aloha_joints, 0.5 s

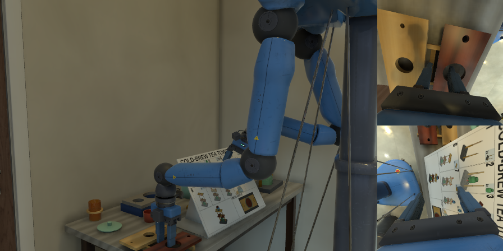R joints -31 -30 137 0 -83 125, 306 -84 214, 36 21 -91, 93 -12 34, 83. L joints -2 0 83 0 -83 81, 428 203 30, 0 0 -100, -98 19 0, 39. Torso joints 787. Base. Camera -159 1098 531, 48 -87 -11, -87 -49 0
[-0.036, -0.001, 1.450, 0.000, -1.447, 1.413, 0.41, -0.533, -0.515, 2.389, -0.005, -1.441, 2.188, 0.88, 0.787, 0.000, 0.000, 0.000]

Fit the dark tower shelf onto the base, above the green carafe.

[-0.035, -0.002, 1.451, 0.000, -1.448, 1.412, 0.10, -0.533, -0.515, 2.389, -0.005, -1.441, 2.188, 0.88, 0.787, 0.000, 0.000, 0.000]
